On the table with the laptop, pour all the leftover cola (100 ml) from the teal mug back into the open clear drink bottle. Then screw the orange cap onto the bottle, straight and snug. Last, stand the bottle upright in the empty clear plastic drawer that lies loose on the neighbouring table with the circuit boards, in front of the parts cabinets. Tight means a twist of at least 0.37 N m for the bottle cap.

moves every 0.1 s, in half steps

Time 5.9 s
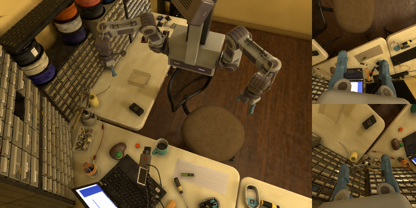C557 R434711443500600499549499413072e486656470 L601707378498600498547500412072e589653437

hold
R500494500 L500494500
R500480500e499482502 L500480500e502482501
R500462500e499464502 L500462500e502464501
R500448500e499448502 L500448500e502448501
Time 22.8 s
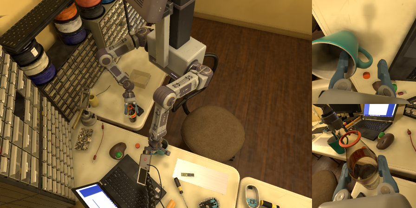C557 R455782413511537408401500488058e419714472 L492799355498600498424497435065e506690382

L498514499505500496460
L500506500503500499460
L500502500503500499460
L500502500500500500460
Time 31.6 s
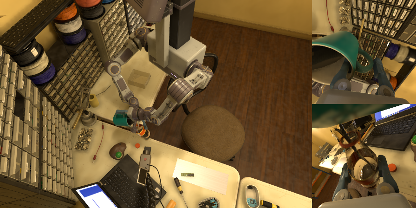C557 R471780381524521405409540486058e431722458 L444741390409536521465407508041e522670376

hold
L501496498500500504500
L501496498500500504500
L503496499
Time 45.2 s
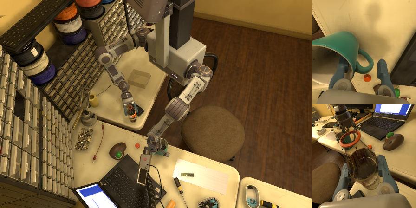C557 R455782414527537411404500471057e419710471 L491802355500600501424501435063e519693369

L500492500496500502500
L501482498493500508500
L501464498486500512500
L502448501480500518500
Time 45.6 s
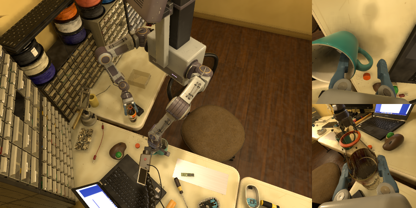C557 R455782414527537411404500471057e419710471 L492799355497600498424497435063e520691368

L501432503477498523500
L495426509476494525491
L475432518481482524500
L451446531489468522500
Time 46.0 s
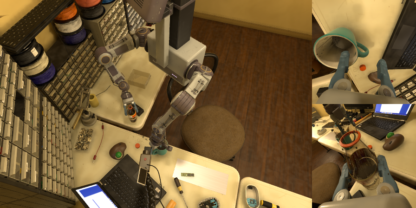C557 R455782413527537411404500471057e419710471 L491788356485598485428479434060e525680369

L420470547500450519500
L398494560509436517500
L391520565511430516500
L395542565512432514500
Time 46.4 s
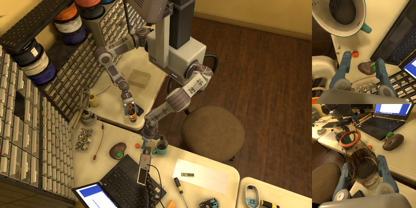C557 R455782413527537411404500471057e419710471 L477786364481596481453474416054e518681373

L411562558513436513500
L427572547513442510500
L453568532512454507500
L473556518509466505500
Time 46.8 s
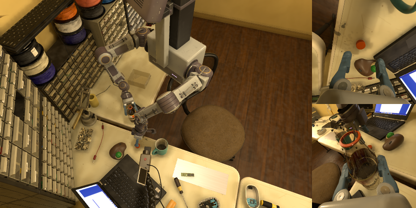C557 R455782414527537411404500471057e419710471 L464796372482597481485479404054e509694377

hold
L496518502
hold
hold
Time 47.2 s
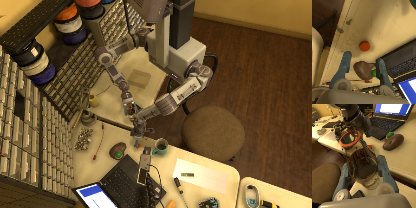C557 R455782414527537411404500471057e419710471 L463800373482597482493481402054e508698378

hold
L499508497504500498500
L501516494506500494500
L501528491512500488500
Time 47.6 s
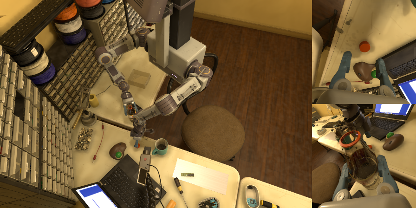C557 R455782414527537411404500471057e419710471 L463801373483597483493482402054e507699378

L500538488517500484500
L499546490521500480500
L500548493522500478500
L500544496520500479500
